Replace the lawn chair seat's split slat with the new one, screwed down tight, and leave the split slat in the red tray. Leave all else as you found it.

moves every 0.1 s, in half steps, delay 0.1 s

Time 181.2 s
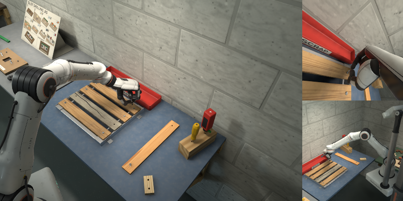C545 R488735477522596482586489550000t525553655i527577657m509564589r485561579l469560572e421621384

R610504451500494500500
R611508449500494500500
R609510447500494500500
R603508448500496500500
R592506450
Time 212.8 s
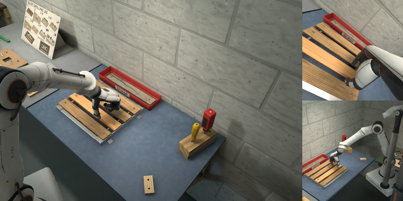C545 R449732458490599489564514575035t522527677i521606678m509562605r486557594l470555585e414602359

hold
hold
hold
Rt506503500i500506501m499500502
Rt541524497i500527498m499500520r500499507l500500501
Rt569553479i504564485m496542565r498513549l499500520
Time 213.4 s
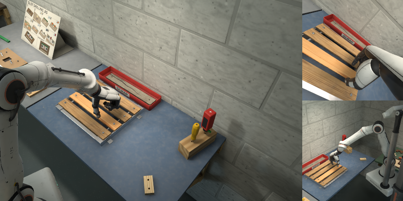C545 R450730458490599489564515575036t523527677i521607678m509562606r486557594l470555585e414601357

Rt564579455i513580467m496616561r490573576l490531557
Rt523587439i514561466m499642515r490634541l475592551
R500496498t485568450i511529477m502599476r492621496l474612510
Rt480535474i505510489m502538477r498563474l480577478
Rt489509495i500499502m500507495
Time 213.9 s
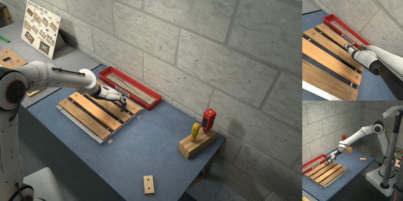C545 R450730459490599489564515575045t594635614i536699642m506703659r475682659l446643644e414601357

Rt499488510i491468527m499469519r501490507l497503497
Rt492469518i487422542m499401522r503438524l504470519
Rt477450515i489387530m502365473r508379496l517417518
Rt459440500i496411509m503398434r509384442l527394472
Rt462452490i502450496m504459439r506435431l521425443
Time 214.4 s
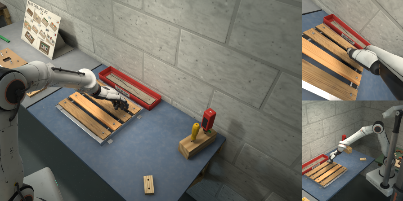C545 R450730459490599489564515575000t571614625i523622682m505603669r480621669l447629647e414601357

Rt476471492i501487497l514475452
Rt490490496i500497499m500499493r501498489
Rt494496496i501493498m500500497r500500492l501500493
R507496495502508502500i500496499r500501493l500501495
R518492491505520507500i501495499r500501496l500501496
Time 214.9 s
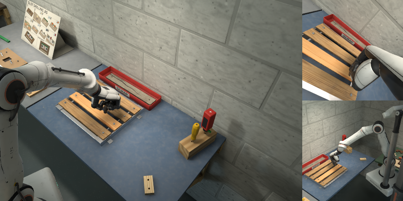C545 R450730459490599489564515575000t532565616i524573678m509562607r486556598l469554589e414601357

R531488488507532514500
R542484484510544519500
R555480481514556523500
R562478476515566526500
R565478473515568528500
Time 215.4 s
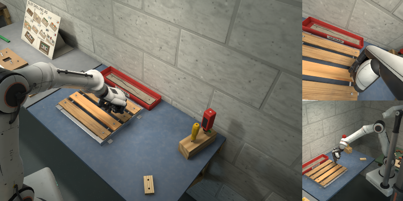C545 R458727456474597504584521550000t530563614i525566676m509562606r486557594l468555585e417600354

R565478473515570528500
R567478473515570526500
R567476471517570526500
R568476469517570526500
R570474468517568526500
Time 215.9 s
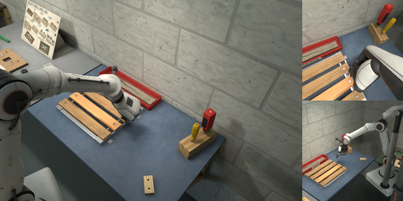C545 R476720451464584541591542494000t530563614i525566676m509562606r486557594l468555585e421599349

R576472467517568526500
R579470465517568526500
R586468461517568524500
R594466458518566520500
R599464457517558516500
